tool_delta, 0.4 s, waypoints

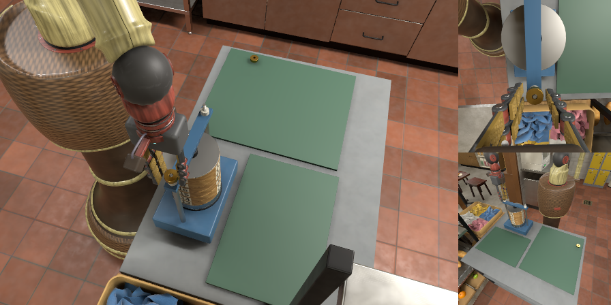R -120 655 371, 0 100 0, 96 0 -29, 38. Base. Camera 959, 0 84 54, 100 0 0

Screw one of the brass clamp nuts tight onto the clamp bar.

R500500500500499424462 B500500500
